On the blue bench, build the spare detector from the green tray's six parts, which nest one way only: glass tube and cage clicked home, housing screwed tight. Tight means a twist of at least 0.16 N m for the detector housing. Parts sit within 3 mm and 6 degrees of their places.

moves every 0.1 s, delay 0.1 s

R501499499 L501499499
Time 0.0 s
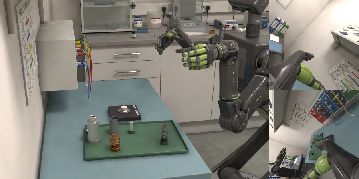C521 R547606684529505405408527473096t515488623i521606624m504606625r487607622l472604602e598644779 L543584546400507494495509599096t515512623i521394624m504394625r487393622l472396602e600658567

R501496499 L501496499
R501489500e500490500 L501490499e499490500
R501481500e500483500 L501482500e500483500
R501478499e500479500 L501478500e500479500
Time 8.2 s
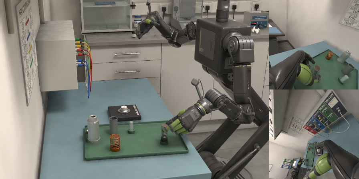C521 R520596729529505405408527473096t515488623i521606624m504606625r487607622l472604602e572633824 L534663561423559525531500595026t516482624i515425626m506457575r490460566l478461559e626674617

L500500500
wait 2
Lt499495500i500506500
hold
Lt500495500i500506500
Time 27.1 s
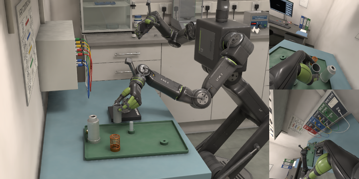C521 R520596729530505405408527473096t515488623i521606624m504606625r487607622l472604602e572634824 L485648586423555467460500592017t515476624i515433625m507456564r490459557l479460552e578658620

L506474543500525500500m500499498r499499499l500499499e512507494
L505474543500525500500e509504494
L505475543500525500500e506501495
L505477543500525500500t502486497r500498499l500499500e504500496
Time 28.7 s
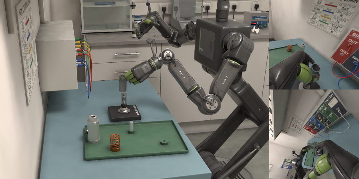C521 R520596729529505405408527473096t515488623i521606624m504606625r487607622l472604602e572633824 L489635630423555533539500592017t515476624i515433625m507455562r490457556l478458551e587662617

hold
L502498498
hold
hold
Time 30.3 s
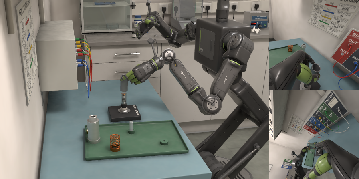C521 R520596729529505405408527473096t515488623i521606624m504606625r487607622l472604602e572633824 L490635630423555533539500592017t516476624i515433625m507455562r490457556l478458551e588662616

L499506502499500497500
L499508501
L500508500
L501510499
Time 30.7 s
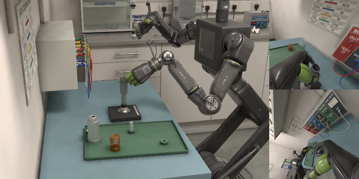C521 R520596729529505405408527473096t515488623i521606624m504606625r487607622l472604602e572633824 L489639631425557532539500592017t516476624i515433625m507455562r490457556l478458551e588663617

L502511499
L502517499
L501523499e514508499
L501526499e516508499
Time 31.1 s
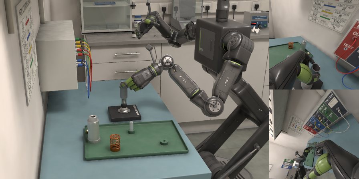C521 R520596729529505405408527473096t515488623i521606624m504606625r487607622l472604602e572633824 L490647631425557532539500592017t516476624i515433625m507455562r490457556l478458551e593666618

L501526499e515508502
L501521500e512507503
L501515500e509505502
L501510499e506503501
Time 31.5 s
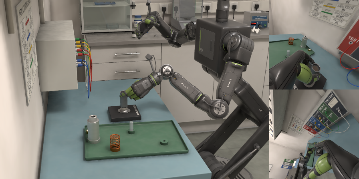C521 R520596729529505405408527473096t515488623i521606624m504606625r487607622l472604602e572633824 L490657631425557532539500592017t516476624i515433625m507455562r490457556l478458551e598669618

L501507499e504502501
Le502501500
L501500500
hold
hold
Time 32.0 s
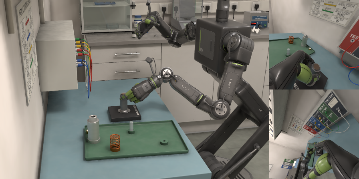C521 R520596729529505405408527473096t515488623i521606624m504606625r487607622l472604602e572633824 L490659631425557532539500592018t516476624i515432626m507455562r490457556l478458551e599669619

Lt500493499i501507499
Lt499500500i500501500
Lt500502500i500498500
L501500499t500504500i500496500
Lt500509500i500490500m500501503r500501502l500501501
Li500490500m500501507r500503503l501502505
Lt500505500i500494500m499501509r500501505l500501503
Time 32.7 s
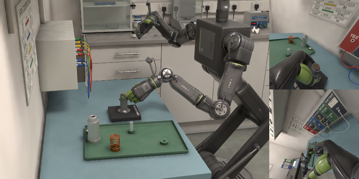C521 R520596729529505405408527473096t515488623i521606624m504606625r487607622l472604602e572633824 L490659631425557532539500592030t515484625i515423626m507456565r490458558l478459553e599670619

Lt500501500r500501503l501501505
Lm500500505r500499505l500501504
Lm500500503r500501505
Lr500501505l500501502
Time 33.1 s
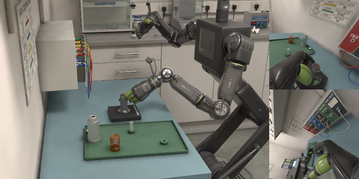C521 R520596729529505405408527473096t515488623i521606624m504606625r487607622l472604602e572633824 L490659631425557532539500592032t515485625i515421626m506457573r490459563l478461558e599669619

Lr500500502l501500501
L502495499r500500501l501500501
L505489497
L507481496
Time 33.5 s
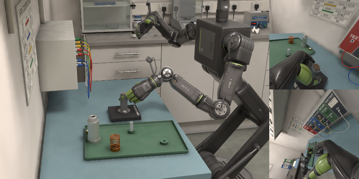C521 R520596729529505405408527473096t515488623i521606624m504606625r487607622l472604602e572633824 L490657631425557532539500592031t515485625i515421626m506457574r490460566l479461559e599669618

L507471497
L504466490
L498467477501501500500e487484482
L492474464501501501500e492482476
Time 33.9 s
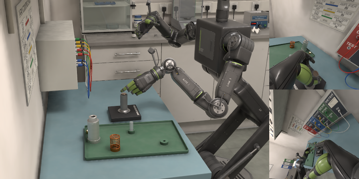C521 R520596729529505405408527473096t515488623i521606624m504606625r487607622l472604602e572633824 L491644626425557533540500592031t515485625i515422626m506457574r490460566l479461559e594665614

L488484456500502501500
L487492453500502501500
L486495451
L486497451501502501500
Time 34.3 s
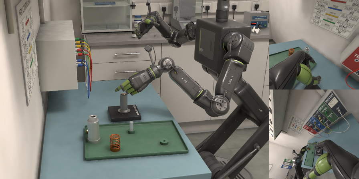C521 R520596729529505405408527473096t515488623i521606624m504606625r487607622l472604602e572633824 L485639606425556535542500591031t515485625i515422626m506457574r490460566l479461559e593658605

L486498451
L486499451500501501500
L485500452500501502500
L485501452500502502500
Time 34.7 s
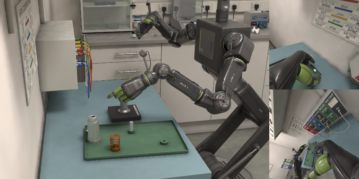C521 R520596729529505405408527473096t515488623i521606624m504606625r487607622l472604602e572633824 L478639585425555538545500590031t515485625i515422626m506457574r490460566l479461559e591651598

L484502453
L484504457500501501500
L484506464
L487508475
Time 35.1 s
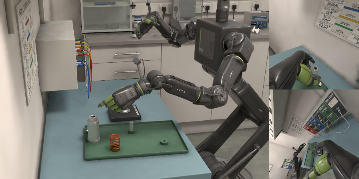C521 R520596729529505405408527473096t515488623i521606624m504606625r487607622l472604602e572633824 L471641566425553540547500588031t515485625i515422626m506457574r490460566l479461559e585642595

L490509488
L494507496499500500500
L497502500
L500500501500500500500
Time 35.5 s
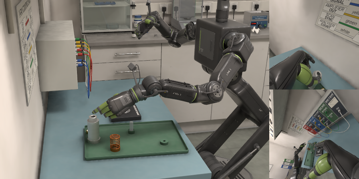C521 R520596729529505405408527473096t515488623i521606624m504606625r487607622l472604602e572634824 L467644562425553540547500588031t515485625i515422626m506457574r490460566l479461559e582639596

hold
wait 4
L500499501
hold
hold
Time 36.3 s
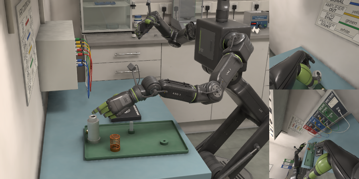C521 R520596729529505405408527473096t515488623i521606624m504606625r487607622l472604602e572634824 L467644563425553540547500588031t515485625i515422626m506457574r490460566l479461559e582639596

hold
L497505503t500497500i500504500
L493512506t500492499i500508499m500500498r500500498l500500498
L491516508t500499500i500501500m500500501r499500500l500500501
L491516507m500500501r500500501l500500501
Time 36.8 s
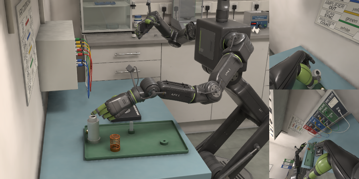C521 R520596729529505405408527473096t515488623i521606624m504606625r487607622l472604602e572634824 L465648564425553540547500588024t515481624i515427625m506457573r490460565l479461558e580640598

L492514506i500496500r500500501l500500501
L493511504
L496506502
L500501501
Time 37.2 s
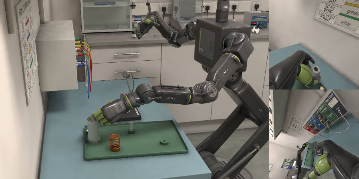C521 R520596729529505405408527473096t515488623i521606624m504606625r487607622l472604602e572634824 L461654567425553540547500588029t515484625i515423625m506457575r490460566l478461560e577640601

hold
hold
hold
Lt500494500i500505500
hold
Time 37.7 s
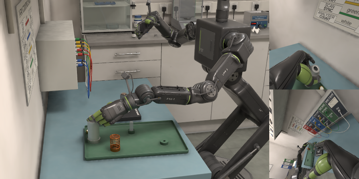C521 R520596729529505405408527473096t515488623i521606624m504606625r487607622l472604602e572634824 L461654567425553540547500588029t515484625i515423625m506457575r490460566l478461560e577640601

Lt500494500
Lt500495500i500504500
Lt500496500i500504500
Lt500496500i500504500
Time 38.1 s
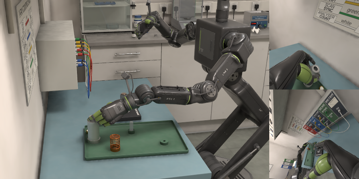C521 R520596729529505405408527473096t515488623i521606624m504606625r487607622l472604602e572634824 L461654567425553540547500588019t515476625i515429625m506457574r490460566l478461560e577640601

Lt500495500i500504500
Lt500500499i500504500
Lt500496499i500503499
Lt501490498i501508498m500500498r500500498l500500498
Lt501484496i501513496m500500497r500500497l501500497
L501499500t501483496i502515496m500500497r500500497
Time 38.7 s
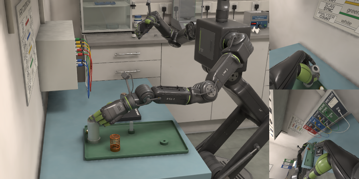C521 R520596729529505405408527473096t515488623i521606624m504606625r487607622l472604602e572634824 L461654567425553540547500588015t515474624i516432625m506456574r490460565l478461559e577640601

L501498500m500500497r500500497l501499497
L501492500m500500497r500500497
L501484500m500500497r500500497l501499498
L503473503500500501500m500500497r500500497l500500498e502494493
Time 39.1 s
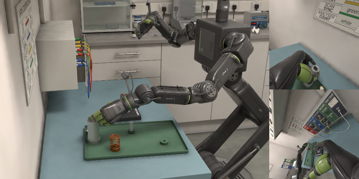C521 R520596729529505405408527473096t515488623i521606624m504606625r487607622l472604602e572634824 L461653567426554540547500588014t514473624i516432625m506456570r490460561l479460555e577640600

L506467508
L511467521m500500497r500499497l500500498
L516471534
L519476539t503485496m500500497l500499498
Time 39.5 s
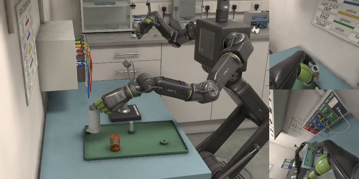C521 R520596729529505405408527473096t515488623i521606624m504606625r487607622l472604602e572634824 L464640574425553540547500588014t514473624i516432625m506456566r490459558l479460553e581642598

L520477541
L520478542m500499498r499499499
L520479542
L520480542
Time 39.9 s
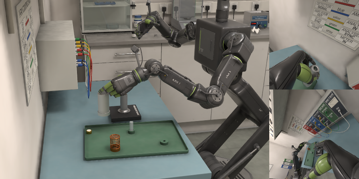C521 R520596729530505405408527473096t515488623i521606624m504606625r487607622l472604602e572634824 L472630592425553539547500589014t515473624i516432625m506456564r490458557l478459551e584647600

L519480543m500499499r500499499l500499500
L520481543e496503506
L520482543e495502506
L520484543
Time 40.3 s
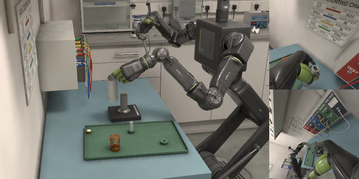C521 R520596729530505405408527473096t515488623i521606624m504606625r487607622l472604602e572634824 L481622610425553539547500589015t515473624i516432625m506455563r490457556l478458551e583650603

L520487542
L518495538
L515502531
L509508518
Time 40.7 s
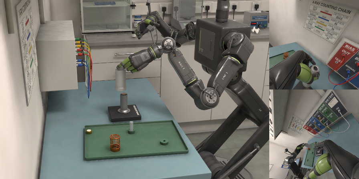C521 R520596729529505405408527473096t515488623i521606624m504606625r487607622l472604602e572633824 L489619628425553539547500588015t515473624i516432625m506455562r490457556l478458551e581652608

L505510508
L502508501
L501504500
hold
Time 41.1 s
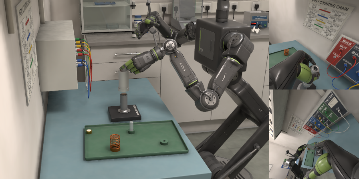C521 R520596729529505405408527473096t515488623i521606624m504606625r487607622l472604602e572633824 L490623631425553540547500588015t515473624i516432625m506455562r490457556l478458551e583655610

hold
hold
hold
hold
